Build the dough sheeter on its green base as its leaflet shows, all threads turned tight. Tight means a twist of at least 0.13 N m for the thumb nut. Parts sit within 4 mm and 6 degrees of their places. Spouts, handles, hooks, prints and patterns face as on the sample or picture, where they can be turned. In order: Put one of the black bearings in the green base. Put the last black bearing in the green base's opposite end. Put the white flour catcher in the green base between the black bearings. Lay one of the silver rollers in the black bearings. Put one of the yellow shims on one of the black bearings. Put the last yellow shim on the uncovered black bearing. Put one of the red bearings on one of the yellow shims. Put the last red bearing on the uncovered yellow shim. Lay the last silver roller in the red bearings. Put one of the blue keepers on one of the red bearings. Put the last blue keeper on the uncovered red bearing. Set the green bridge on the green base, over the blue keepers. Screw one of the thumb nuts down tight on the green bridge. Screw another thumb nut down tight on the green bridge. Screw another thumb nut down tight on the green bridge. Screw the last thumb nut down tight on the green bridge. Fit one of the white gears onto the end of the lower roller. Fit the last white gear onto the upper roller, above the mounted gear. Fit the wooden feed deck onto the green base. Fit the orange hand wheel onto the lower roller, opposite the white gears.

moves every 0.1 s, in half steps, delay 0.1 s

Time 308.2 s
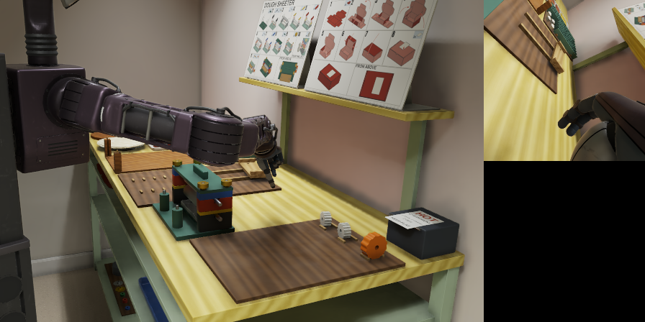C515 R521591539535593514501485599049t512509604i520570605m505571605r491534555l482533550e486545447

R582502447503492481500
R583504445503492481500
R583508445506490481500
R580520448506490481500
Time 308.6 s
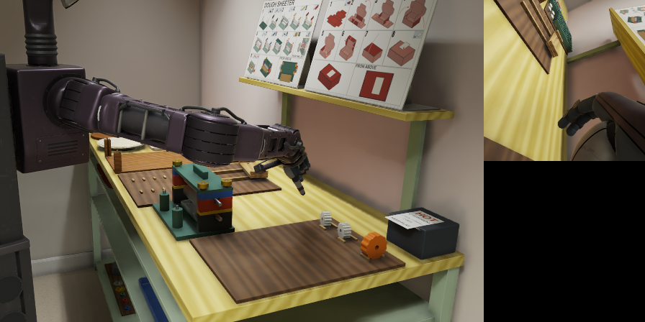C515 R538592527545587519493482598050t512508604i520570605m505571605r491534555l482533550e484544444

R578534451503492481500
R568546456503492484500e512530526
R557548462505494486500e510538531
R544534475503496487500e509536529
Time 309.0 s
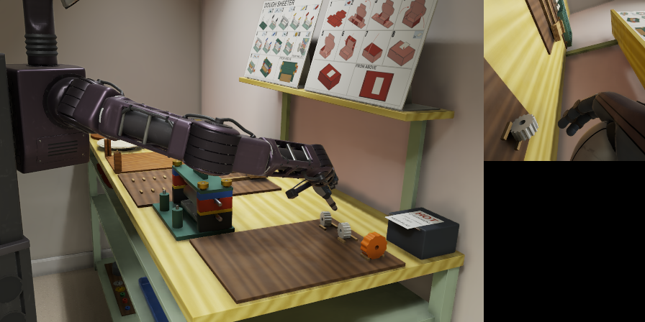C515 R555599517553581525485480597050t512508604i520570605m505571605r491534555l482533550e485549447

R523526483e501534520
R509510492e501520511
R500502497499500499500e502508504
R499498501e501500501
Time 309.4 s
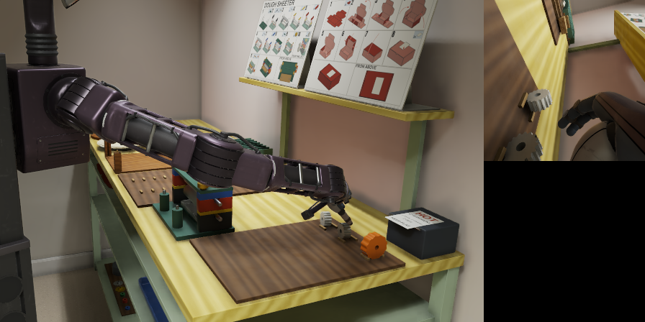C515 R562605513557578528482479596050t512508604i520570605m505571605r491534555l482533550e486556452

hold
hold
R499508501501496499500
R499522501501494499500
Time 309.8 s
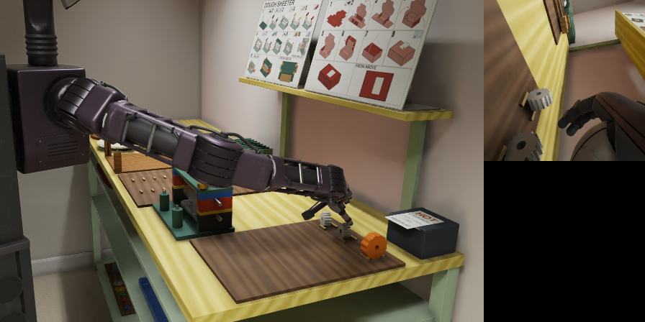C515 R562604513557577527482479596050t512508604i520570605m505571605r491534555l482533550e486556452

R499534501500494497500
R499538501e496538520
R497534503501498499500
R497528500
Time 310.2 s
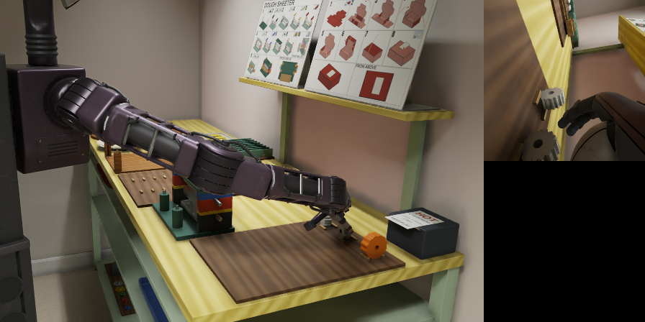C515 R563611513557576530478479595050t512508604i520570605m505571605r491534555l482533550e486561455

R497514500
hold
hold
Rt500506500i500494500m500495500
hold
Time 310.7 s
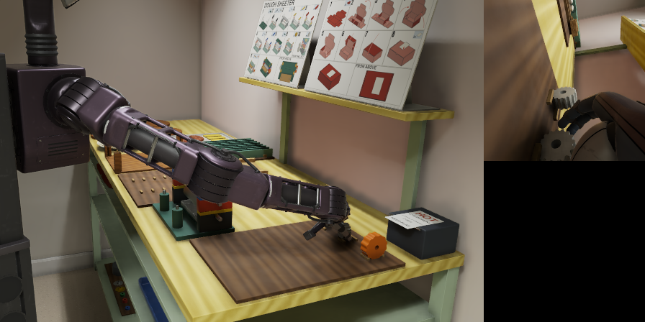C515 R562615513557576531477479595050t512508604i520570605m505571605r491534555l482533550e485564457

Rt500506500m500495500
Rt500504500i500495500m500495500
Rt500504500m500495500
Ri500496500m500495500
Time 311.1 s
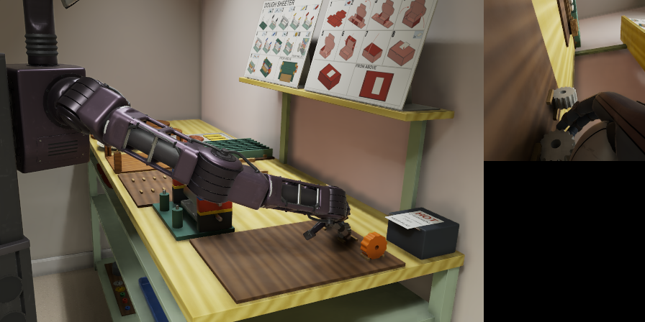C515 R562615513557576531477479595037t512515604i520564605m505565605r491534555l482533550e485564457

Rt500499500i500501500m500495500
Rt501505500i499498500m500498499
Rt501514498i499494499m500495498r500500498l501500498
Rt502523495i499490498m500492497
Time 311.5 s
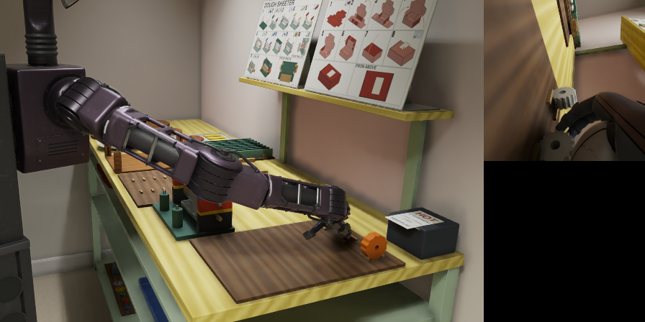C515 R562615513557576531477479595034t512515604i520562605m505561605r491534555l482533550e485564457

R496496502t502522494i499490498m500490497r500500498
R497486503t502523494i499488498m500488497r500500498l501500498
R497470503500502500500t502522494r500500498
R496448504501506499500m500488496r500500498l500500498
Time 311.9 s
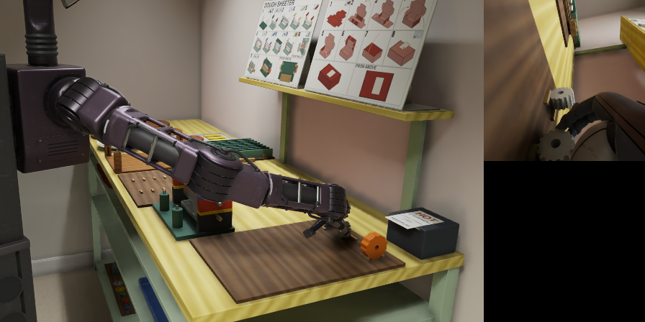C515 R562613513557576530478479595031t513517604i520561605m505561605r491534552l483533547e485564456

R492430509504512498500r500500498l500500498
R491420516508522497500
R491418522511528494500r500501498l500501498
R490424523512528492500
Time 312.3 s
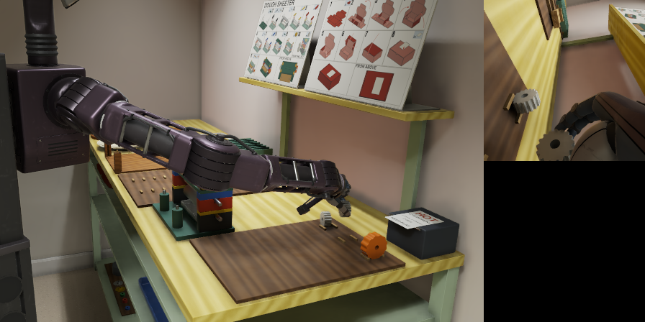C515 R562599515562574526489476596031t513517605i520561605m505560605r492534550l482533545e484556449

R491432522512526495500
R493442517511522496500r500501498l500501499
R492452515508516497500
R490464515507512498500e500476494
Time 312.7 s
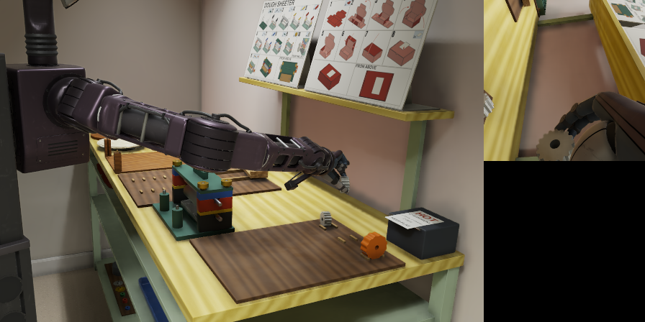C515 R561585519569569520504468595031t513517605i520561605m505560605r492535548l482534544e483547444

R491466513507512498500e501482496
R494468513504512498500e499494499
R494460513505516497500e496506496
R491442519510524495500
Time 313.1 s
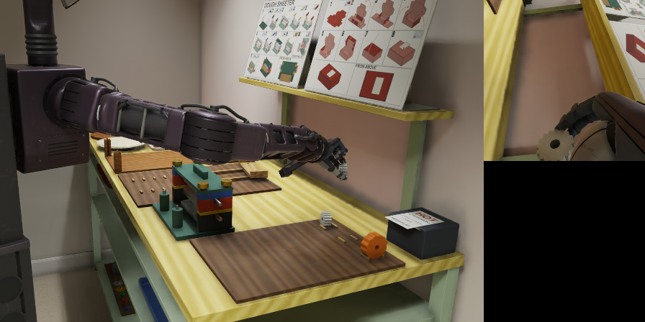C515 R560578521572568517512464593031t513517605i520561605m505560605r492535547l482535543e483543443

R493424523514530493500
R493418523514532493500
R493428520511526494500
R495448514510518495500
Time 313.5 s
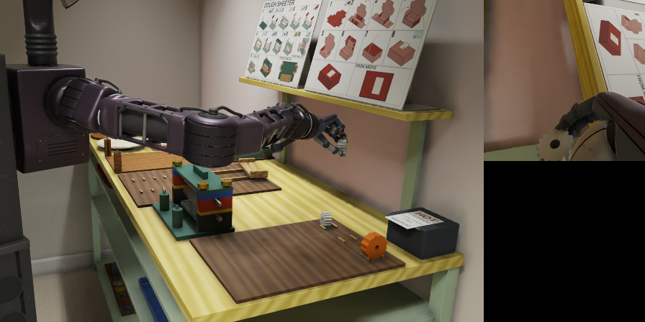C515 R559563525577564507529456585031t513517605i520561605m505560605r492535547l482535543e484544444

R496468510505512497500
hold
hold
hold
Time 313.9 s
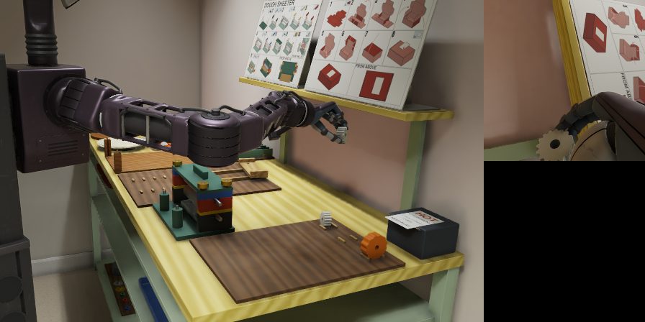C515 R559557527578562503534452581031t513517605i520561605m505560605r492535547l482535543e485545447

hold
hold
R497500503
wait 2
R497500500
B499503500
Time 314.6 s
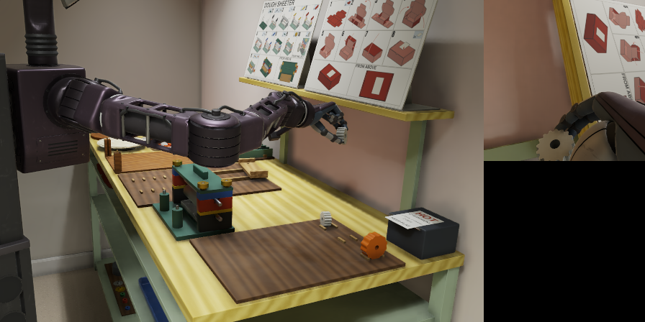C515 R559557527578562503534452581031t513517605i520561605m505560605r492535547l482535543e485545447

B496510500
B492519500
B487528500
B484536500
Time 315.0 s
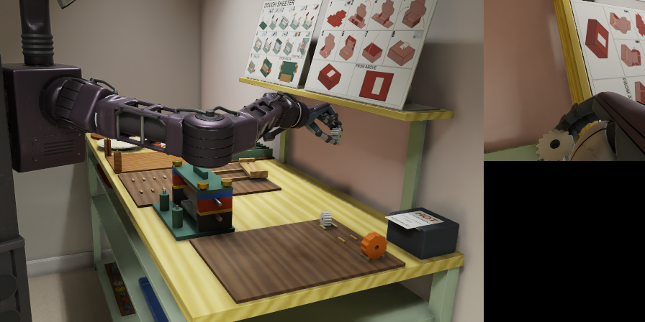C515 R554558529578562503534453581031t513517605i520561605m505560605r492535547l482535543e481545449

B482543500
Rt502523493m499490497r500501499 B479549500
B476555500
B474559500
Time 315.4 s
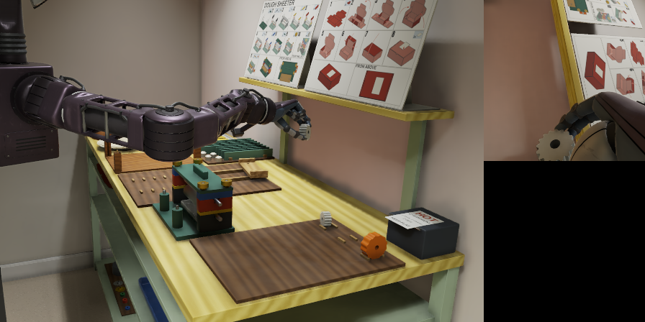C515 R534558537578562503534452581031t513517604i520561606m505561605r492536547l482535543e464545456

B474562500
B473564501
B472565501
B472563500
